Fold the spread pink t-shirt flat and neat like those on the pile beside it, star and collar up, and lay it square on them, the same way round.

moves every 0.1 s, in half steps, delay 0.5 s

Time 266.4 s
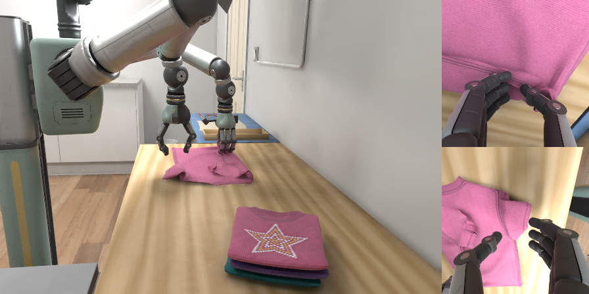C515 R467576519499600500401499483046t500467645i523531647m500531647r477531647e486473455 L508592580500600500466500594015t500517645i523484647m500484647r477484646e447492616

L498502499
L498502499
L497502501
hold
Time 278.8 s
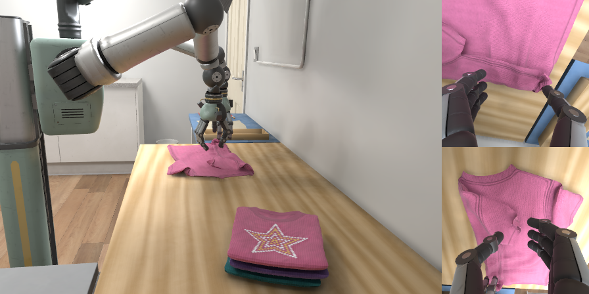C515 R499578544500600500405500470039t500472645i523528647m500529647r477528647e490477475 L503578596500600501466499594096t500558645i523443647m500443647r477442647e438483627

R519512512 L493494526t500497500i500505500m500505500r500505500
R520512513500500500500e500508526 L492492528t500496500i500504500r500505500
R519512515i500499500m500499500 L492494528t500493500i500505500m500505500r500505500
R519510515 L492494528498502499500t500495500i500504500m500504500r500505500
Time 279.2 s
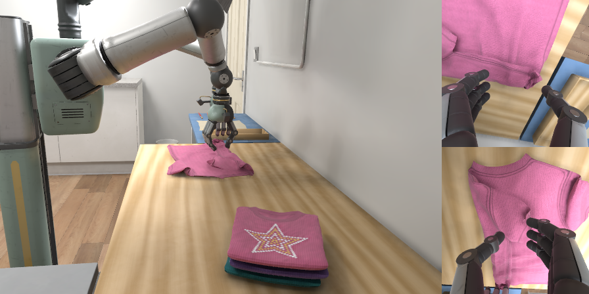C515 R504580548500600500405500470038t500472645i523528647m500528647r477527647e490479480 L501577602500600501466499594089t500556645i523449647m500449647r477447647e435483631

R519512512500500500500 L492494528t500494500i500505500m500505500r500505500
R519512512 L493492526500500500500t500497500r500505500
R513508509 L495494518t500497500e498494499
R505502503 Lt500497500r500502500
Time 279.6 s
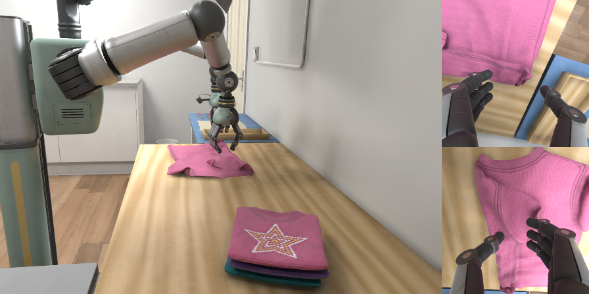C515 R509583551500600500405499470038t500471645i523527647m500527647r477527647e491480485 L500575608500600501466499594080t500552645i523454647m500454647r477453647e433482634

L496498500t500496500
Lt500500499
Lt500496500i500503500m500503500r500503500
Lt500499500i500501500m500501500r500501500
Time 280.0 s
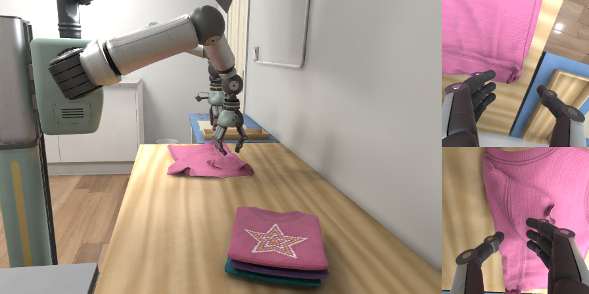C515 R513586554499600499405499470038t500471645i523527647m500527647r477527647e491483489 L499574614500600500466500594070t500547645i523458647m500458647r477459647e430481636

Lt500496500i500502500m500501500r500501500
R499500497 L499498497t500499500i500499500m500499500r500499500
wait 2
R499498494 L498500499
R503498481 L499506497506502502500
